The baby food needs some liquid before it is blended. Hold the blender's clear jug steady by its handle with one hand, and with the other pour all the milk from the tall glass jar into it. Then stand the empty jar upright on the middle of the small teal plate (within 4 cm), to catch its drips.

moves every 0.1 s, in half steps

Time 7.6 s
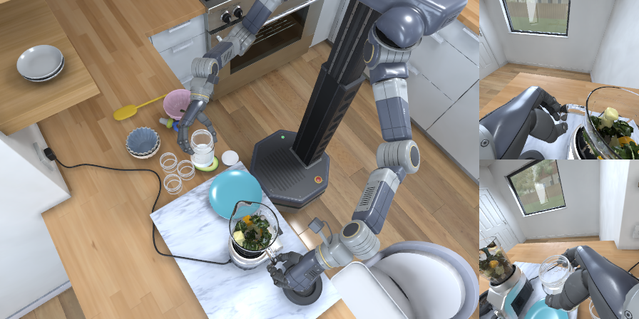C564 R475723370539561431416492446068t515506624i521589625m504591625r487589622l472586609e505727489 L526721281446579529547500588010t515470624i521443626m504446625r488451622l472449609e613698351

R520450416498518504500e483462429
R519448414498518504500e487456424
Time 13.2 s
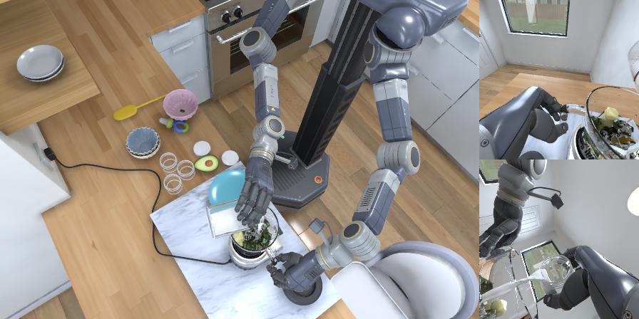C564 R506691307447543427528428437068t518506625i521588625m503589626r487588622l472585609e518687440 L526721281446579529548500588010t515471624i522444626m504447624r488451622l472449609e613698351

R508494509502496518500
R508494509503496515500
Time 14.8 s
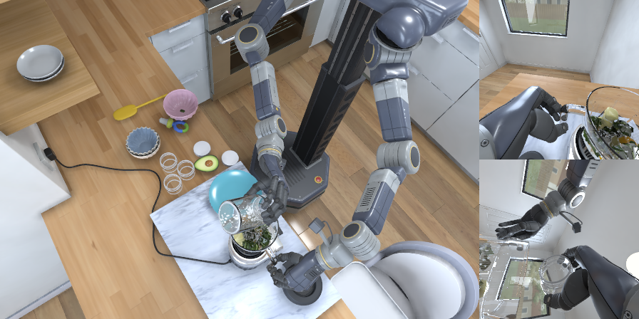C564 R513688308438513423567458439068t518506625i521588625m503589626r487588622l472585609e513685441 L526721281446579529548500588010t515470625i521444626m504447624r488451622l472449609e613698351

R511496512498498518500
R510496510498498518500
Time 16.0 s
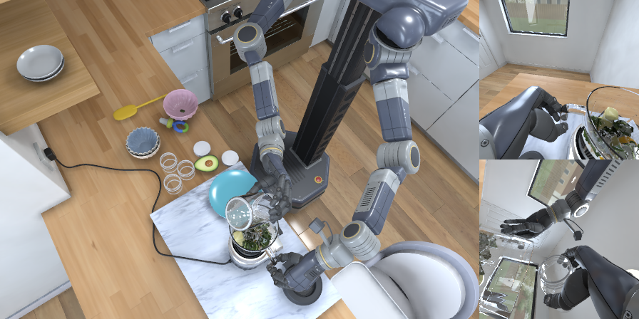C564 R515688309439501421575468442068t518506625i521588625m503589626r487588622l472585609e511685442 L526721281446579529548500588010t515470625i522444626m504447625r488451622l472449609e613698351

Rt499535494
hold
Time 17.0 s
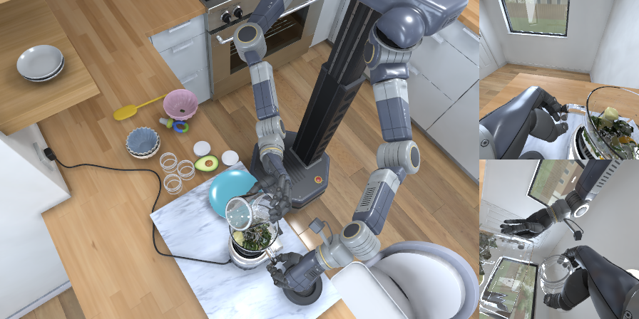C564 R515688309439501421575468442068t519506624i521588625m503589626r487588622l472585609e511685442 L526721281446579529548500588010t515470625i521444626m504447625r488451622l472449609e613698351

hold
hold
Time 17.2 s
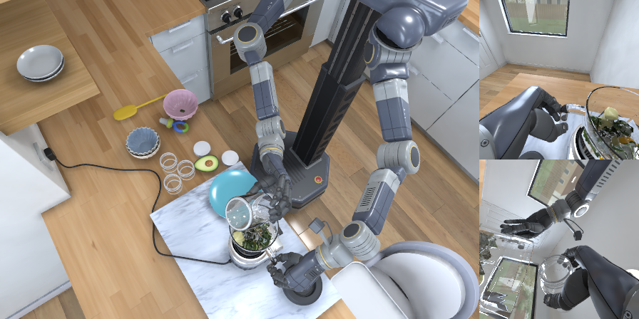C564 R515688309439501421575468442068t519506624i521588625m503589626r487588622l472585609e511685442 L526721281446579529548500588010t515470625i521444626m504447624r488451622l472449609e613698351

hold
hold
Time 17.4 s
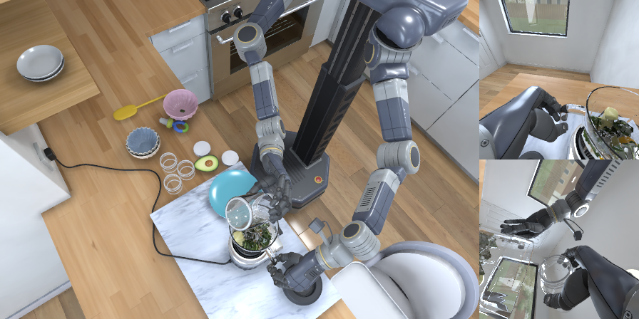C564 R515688309439501421575468442068t519506624i521588625m503589626r487588622l472585609e511685442 L526721281446579529548500588010t515470625i521444626m504447624r488451622l472449609e613698351

hold
hold
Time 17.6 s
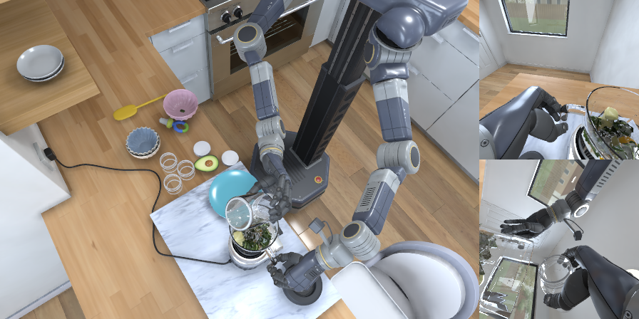C564 R515688309439501421575468442068t519506624i521588625m503589626r487588622l472585609e511685442 L526721281446579529548500588010t515470625i521444626m504447624r488451622l472449609e613698351

hold
hold
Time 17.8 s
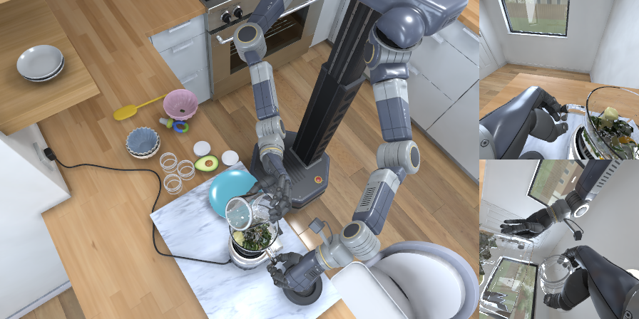C564 R515688309439501421575468442068t519506624i521588625m503589626r487588622l472585609e511685442 L526721281446579529548500588010t515470625i521444626m504447624r488451622l472449609e613698351

hold
hold
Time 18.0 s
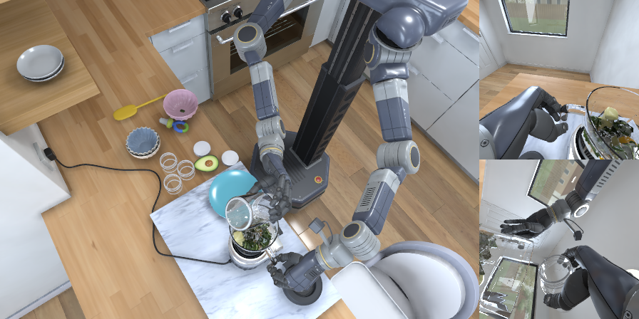C564 R515688309439501421575468442068t519506624i521588625m503589626r487588622l472585609e511685442 L526721281446579529548500588010t515470625i521444626m504447624r488451622l472449609e613698351

Lt502487496m501502499
Lt502485495i499513495
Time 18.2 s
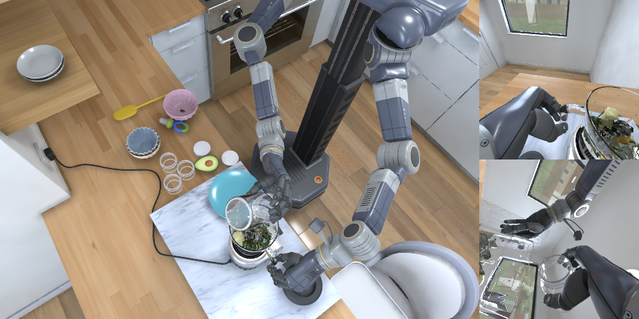C564 R515688309439501421575468442068t519506624i521588625m503589626r487588622l472585609e511685442 L526721281446579529548500588010t515470625i521444626m504447625r488451622l472449609e613698351

Lt501487496i499512496
Lt501488497
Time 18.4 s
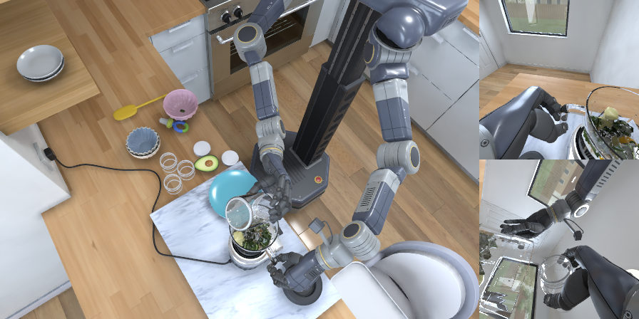C564 R515688309439501421575468442068t519506624i521588625m503589626r487588622l472585609e511685442 L526721281446579529548500588010t515470624i520444626m504447625r488451622l472449609e613698351

Li500511496
Lt502486496i500512495
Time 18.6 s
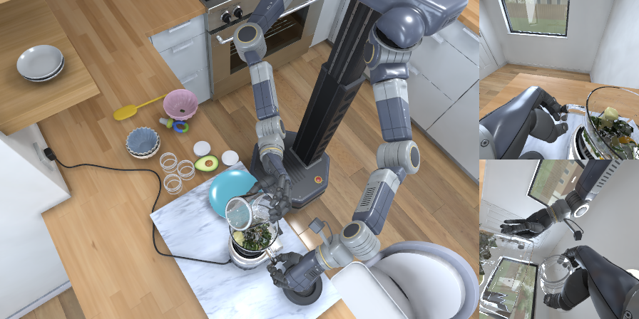C564 R515688309439501421575468442068t519506624i521588625m503589626r487588622l472585609e511685442 L526721281446579529548500588010t515470625i521444626m504447625r488451622l472449609e613698351

Lt502484495i500513495
Lt501488497i499511496
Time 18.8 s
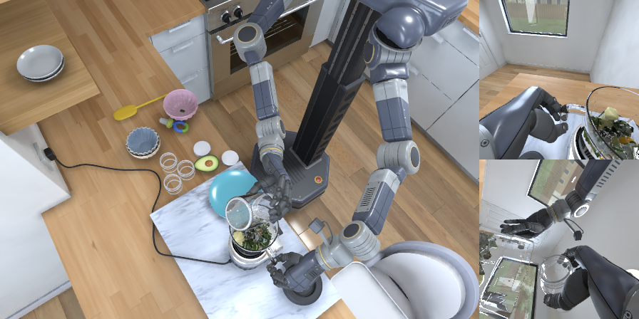C564 R515688309439502421575468442068t519506624i521588625m503589626r487588622l472585609e511685442 L526721281446579529548500588010t515470624i522444626m504447625r488451622l472449609e613698351

hold
Lt501488497
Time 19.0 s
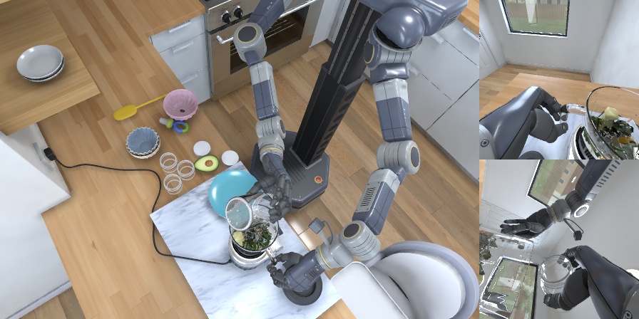C564 R515688309439501421575468442068t519506624i521588625m503589626r487588622l472585609e511685442 L526721281446579529548500588010t515470625i521444626m504447625r488451622l472449609e613698351

hold
hold
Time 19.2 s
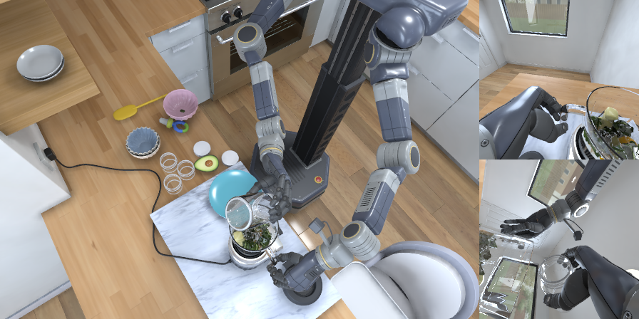C564 R515688309439501421575468442068t519506624i521588625m503589626r487588622l472585609e511685442 L526721281446579529548500588010t515470625i521444626m504447625r488451622l472449609e613698351

hold
hold
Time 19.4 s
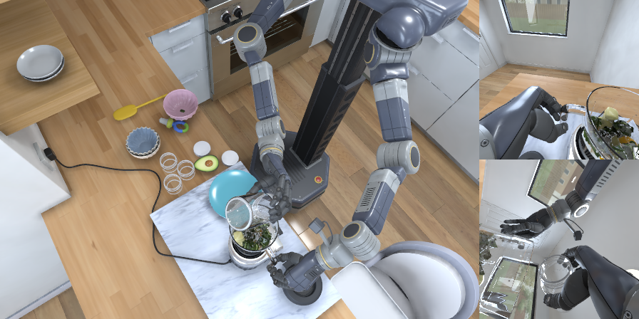C564 R515688309439501421575468442068t519506624i521588625m503589626r487588622l472585609e511685442 L526721281446579529548500588010t515470625i521444626m504447625r488451622l472449609e613698351

hold
hold
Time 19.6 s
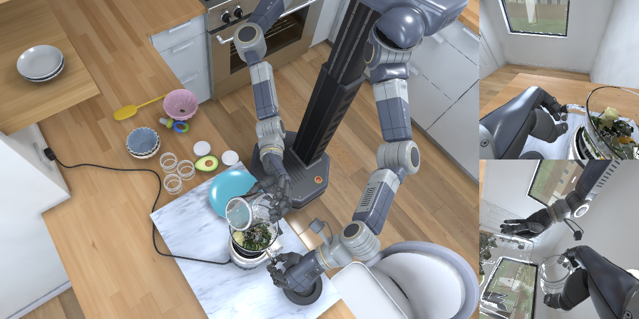C564 R515688309439501421575468442068t519506624i521588625m503589626r487588622l472585609e511685442 L526721281446579529548500588010t515470625i521444626m504447625r488451622l472449609e613698351

hold
hold
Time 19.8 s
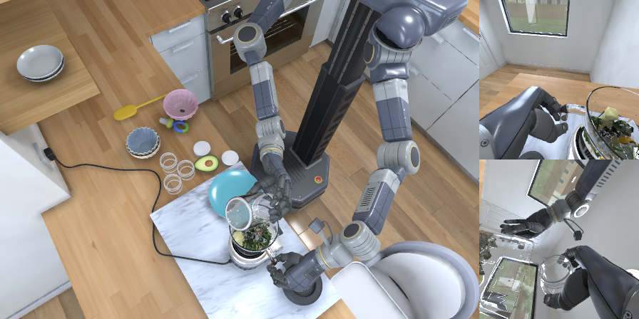C564 R515688309439501421575468442068t519506624i521588625m503589626r487588622l472585609e511685442 L526721281446579529548500588010t515470625i521444626m504447625r488451622l472449609e613698351

hold
Rt497535495i500481499
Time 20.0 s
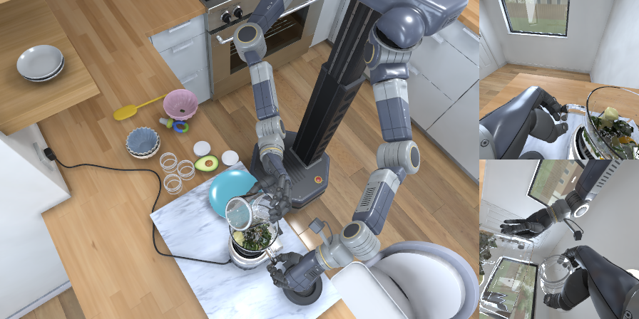C564 R515688309439501421575468442068t519506624i521588625m503589626r487588622l472585609e511685442 L526721281446579529548500588010t515470625i521444626m504447625r488451622l472449609e613698351

hold
hold
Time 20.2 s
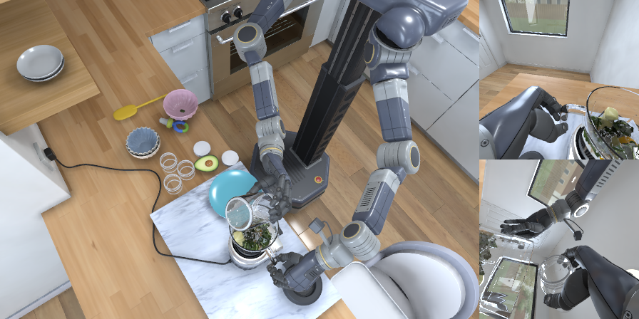C564 R515688309439501421575468442068t518506625i521588625m503589626r487588622l472585609e511685442 L526721281446579529548500588010t515470625i521444626m504447625r488451622l472449609e613698351

hold
hold
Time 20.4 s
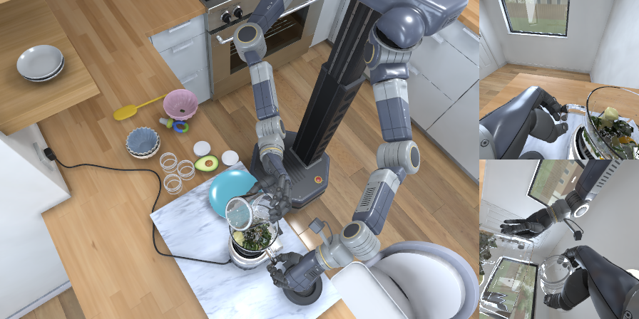C564 R515688309439501421575468442068t518506625i521588625m503589626r487588622l472585609e511685442 L526721281446579529548500588010t515470625i521444626m504447625r488451622l472449609e613698351

hold
hold
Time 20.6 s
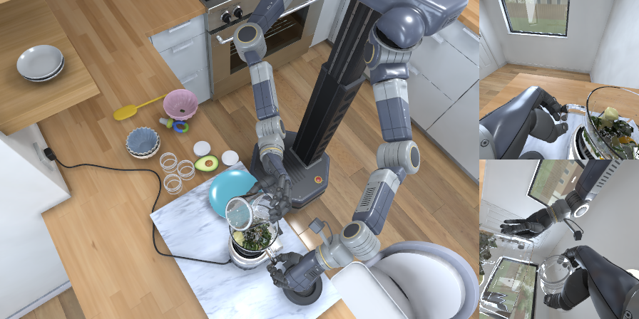C564 R515688309439501421575468442068t518506625i521588625m503589626r487588622l472585609e511685442 L526721281446579529548500588010t515470625i521444626m504447625r488451622l472449609e613698351

hold
R498498504499502488500
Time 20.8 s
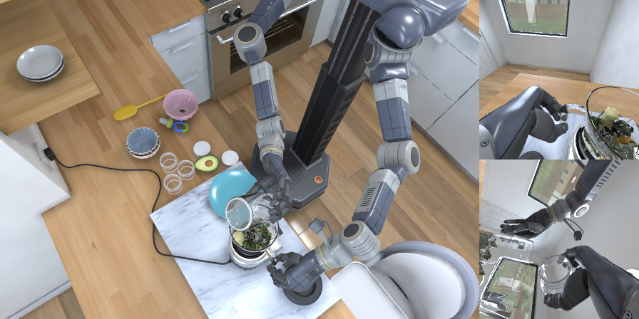C564 R514688309439502421574467442068t518506625i521588625m503589626r487588622l472585609e511685442 L526721281446579529548500588010t515470625i521444626m504447625r488451622l472449609e613698351

R492498503499504477500
R487500502496504469500
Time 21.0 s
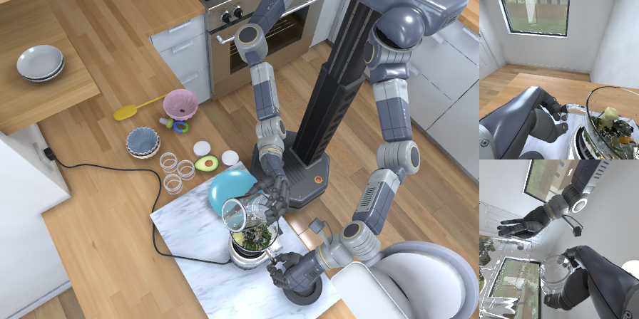C564 R513688309438508422569459440068t518506625i521588625m503589626r487588622l472585609e512686442 L526721281446579529548500588010t515470625i521444626m504447625r488451622l472449609e613698351

R487500502495504465500t499536494i499482499
R487502502497506463500
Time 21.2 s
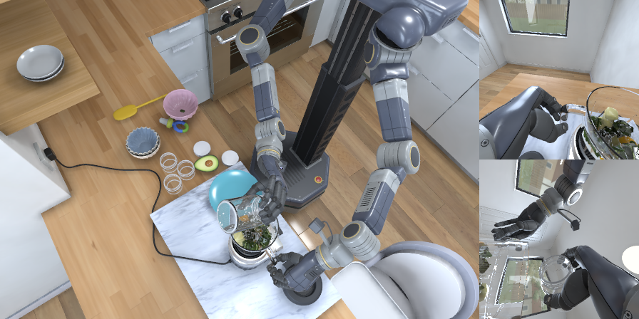C564 R511689308438516423562449440068t518506625i521588625m503589626r487588622l472585609e514686441 L526721281446579529548500588010t515470625i521444626m504447625r488451622l472449609e613698351

R487502502498506465500
R484502501496504466500
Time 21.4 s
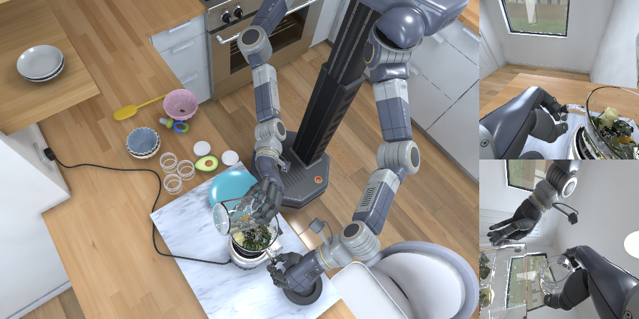C564 R509690307439524424553441439068t518506625i521588625m503589626r487588622l472585609e515687441 L526721281446579529548500588010t515470625i521444626m504447625r488451622l472449609e613698351

R486500500495504465500
R484500501495506465500
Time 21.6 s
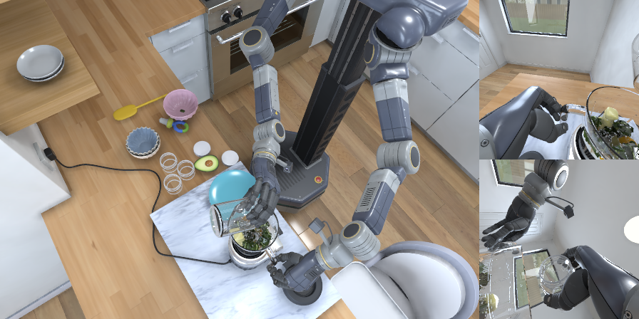C564 R507691307442531425543433439068t518506625i521588625m503589626r487588622l472585609e517686440 L526721281446579529548500588010t515470625i521444626m504447625r488451622l472449609e613698351

R485500503495506465500
R487498502495506465500
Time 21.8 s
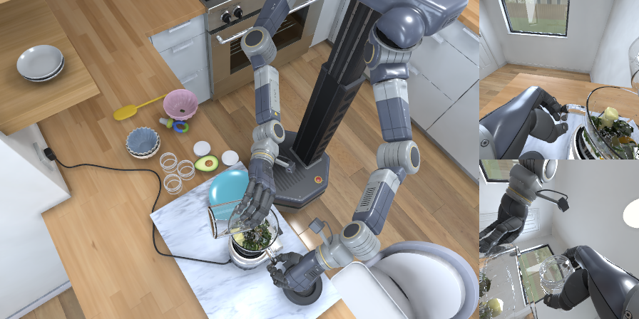C564 R506692306445537425532427440068t518506625i521588625m503589626r487588622l472585609e518686439 L526721281446579529548500588010t515470625i521444626m504447625r488451622l472449609e613698351

R488496503495504465500
R489494505495504465500
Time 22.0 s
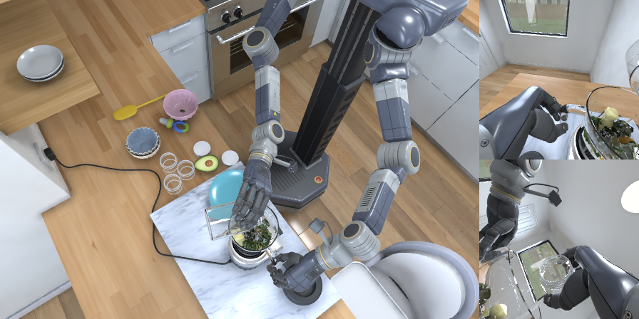C564 R505692306448542426523423440068t518506625i521588625m503589626r487588622l472585609e520686438 L526721281446579529548500588010t515470625i521444626m504447625r488451622l472449609e613698351

R490494507495506465500
R493492507494506466500
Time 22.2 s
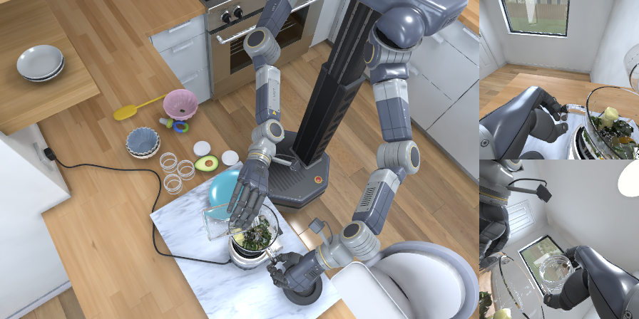C564 R503692305454549426508419442068t518506625i521588625m503589626r487588622l472585609e521685438 L526721281446579529548500588010t515470625i521444626m504447625r488451622l472449609e613698351

R491492508494506466500
R491492508494506466500
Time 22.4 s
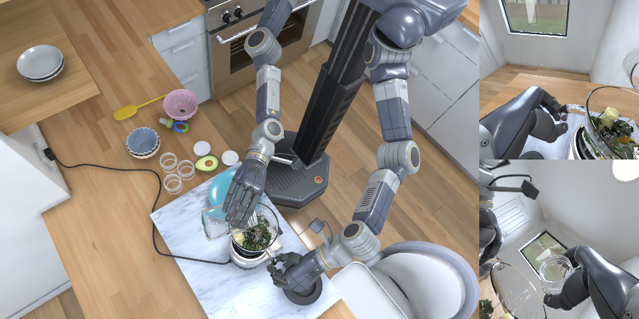C564 R502692305459553426495417444068t518506625i521588625m503589626r487588622l472585609e521685438 L526721281446579529548500588010t515470625i521444626m504447625r488451622l472449609e613698351

R491492508494506466500
R492488510494506466500
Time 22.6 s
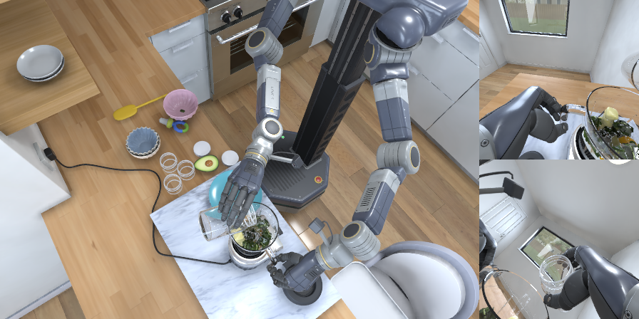C564 R501691305465556425483418446068t518506625i521588625m503589626r487588622l472585609e522685437 L526721281446579529548500588010t515470625i521444626m504447625r488451622l472449609e613698351

R492486513494506466500
R490486517495506467500
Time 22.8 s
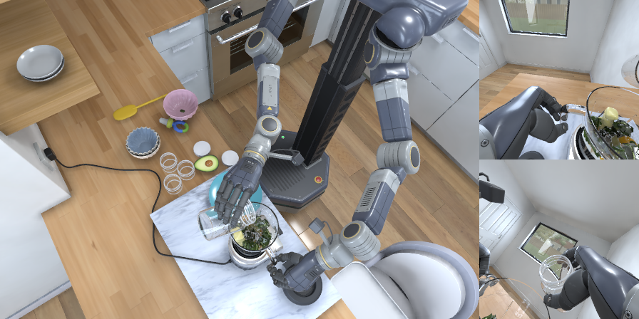C564 R500690306471559425471420448068t518506625i521588625m503589626r487588622l472585609e522685437 L526721281446579529548500588010t515470625i521444626m504447625r488451622l472449609e613698351

R489490520496506466500 Lt502491498i499509497m500502499
R486496526498508465500 Lt501497499i500503499m500501500
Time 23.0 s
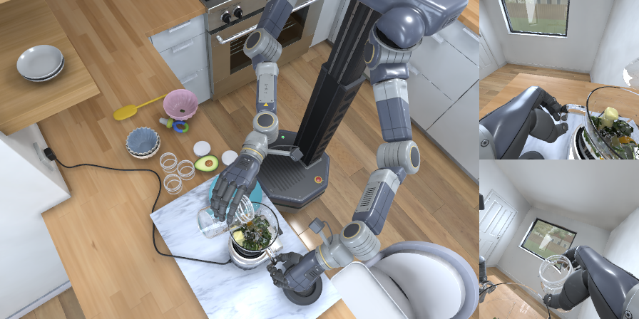C564 R499690308477562425459424450068t518506625i521588625m503589626r487588622l472585609e521687438 L526721281446579529548500588011t515471625i521444626m504447625r488451622l472449609e613698351

R482502534501508466500 Lt500501500i500499500m500499500r500499500l500499500
R479508541504508466500e475520517 Lt500502500i500498500m500497500r500497500l500497500
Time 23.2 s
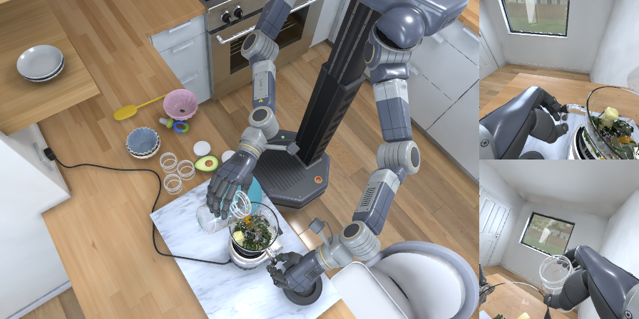C564 R498691310482564425450429451068t518506625i521588625m503589626r487588622l472585609e519690440 L526721281446579529548500588012t515472625i521443626m504447625r488451622l472449609e613698351

R477512545504508466500e471518517 Lt500503500i500497500m500496500r500496500l500496500
R477514545504508466500e478520517 Lt500504500i500496500m500495500r500495500l500495500
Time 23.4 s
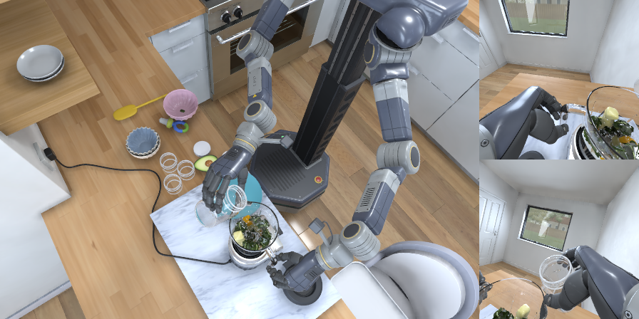C564 R495693315490568427437439452068t518506625i521588625m503589626r487588622l472585609e516692442 L526721281446579529548500588017t515474625i521441626m504443625r488447622l472446609e613698351

R476514543505510465500 Lt500510500i500486500m500486501r500485500l500485500
R478514542504510466500 Lt500516500i500480499m500480501r500474500l499478501
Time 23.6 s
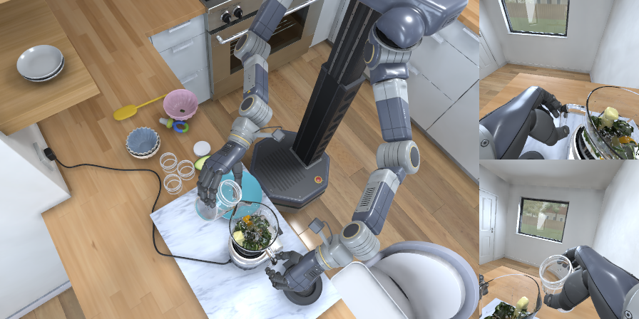C564 R492695320496570429428449453068t517506625i521588625m503589626r487588622l472585609e514695445 L526721281446579529548500588031t515479625i521433626m504435625r487438622l472437610e613698351

R479512541504510466500 L505492504t500521500i500475499m500478501r500470500l501474501
R478516539504512466500 L516476499i500482499m500485500r500479500l499478499
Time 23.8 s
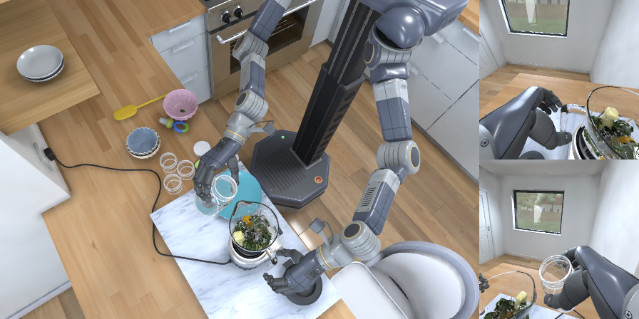C564 R490697324503571430420460456068t517506625i521588625m503590626r487588622l472585609e512697447 L527720281446579529548500588059t515493625i521417626m504421626r487418622l472418611e613698351

R479516541504512466500 L529454490t500507500m500487500r500488499l501487498
R483528546504510466500 L543432481l501493498
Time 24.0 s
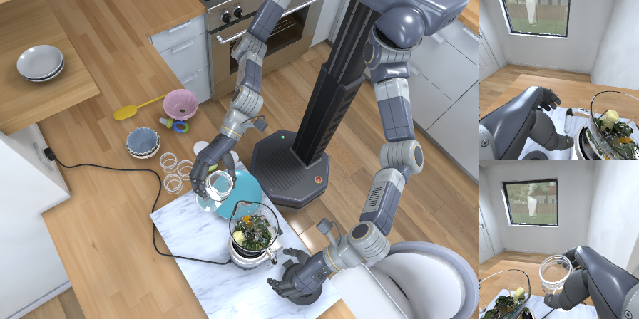C564 R488700328509571430413471459068t517506625i521588625m503590626r487588622l472585609e512699448 L531715279446579529548500588070t515497625i521411625m504414626r487412622l472410609e614696350

R489538551504508466500 L550420478l501497499e511446480
R502558557504502471500t501535495l500499500 L550412481r500499500
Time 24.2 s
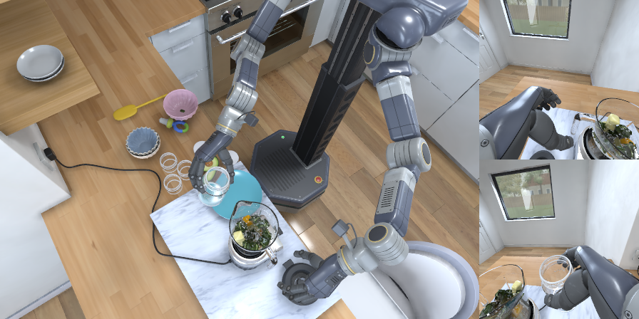C564 R487705333516570431409483461068t517506625i521588625m503590626r487588622l472585609e511703451 L536706276446579529548500588071t515496625i521411625m504411626r487411621l473409608e616691348

R517572561501496477500 L542412484
R528582559502490484500 L533424488
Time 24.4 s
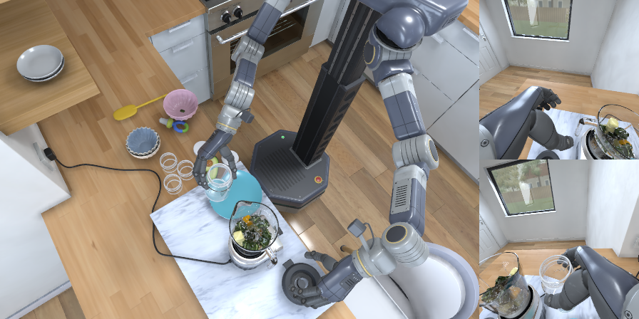C564 R490714339524569432409491459068t517506625i521588625m503590626r487588622l472584609e511711457 L540697274446579529548501588071t515496625i521411625m504411626r487410621l473408608e617685347

R533584555502486489500e507558556 L524442493
R536582553502486492500e507552556 L512468499
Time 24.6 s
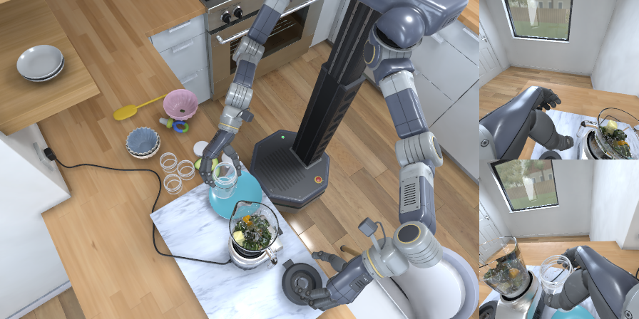C564 R494723345530569434411494454068t517506625i521588625m503590626r487588622l472584609e512718463 L543691273446579529548500588071t515496625i521411625m504411626r487410621l473408608e617680346

R535582551500486493500
R530586545500486493500
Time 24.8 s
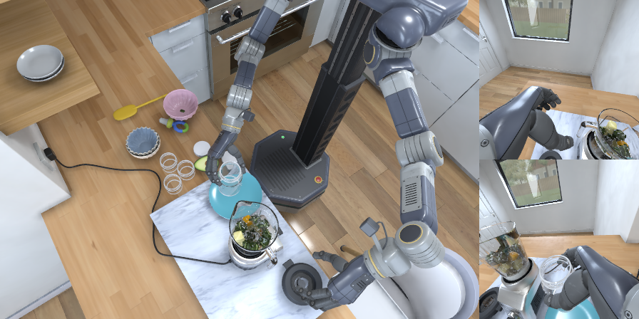C564 R498733350535568435414497450068t517506625i521588625m503590626r487588622l472584609e514724470 L543691273446579529548500588071t515496625i521411625m504411626r487410621l473408608e617680346

R527590540501488494500t502535494
R521592531501492494500
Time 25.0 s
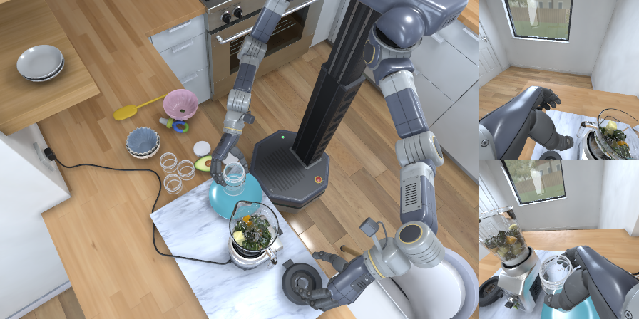C564 R500740353538568437415498447068t517506625i521588625m503590626r487588622l472584609e516728475 L543691273446579529548500588071t515496625i521411625m504411626r487410621l473408608e617680346

R516592523502494496500
R508588516
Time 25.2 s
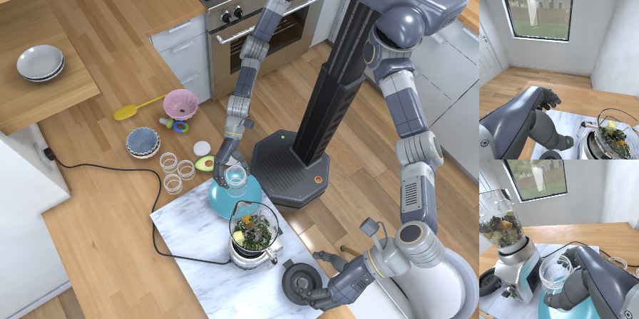C564 R502753356541567439417500444068t518506624i521588625m503590626r487588622l472584609e518731479 L543691273446579529548500588071t515496625i521411625m504411626r487410621l473408608e617680346

R504580509
R503562505499500498500
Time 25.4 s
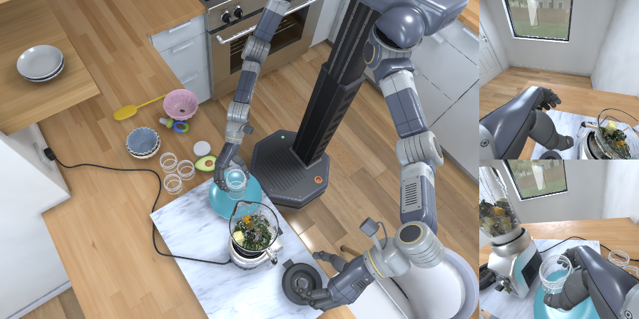C564 R502760356541567439417500444068t518506624i521588625m503590626r487588622l472584609e520732480 L543691273446579529548500588071t515496625i521411625m504411626r487410621l473408608e617680346

R502544503
R501532504
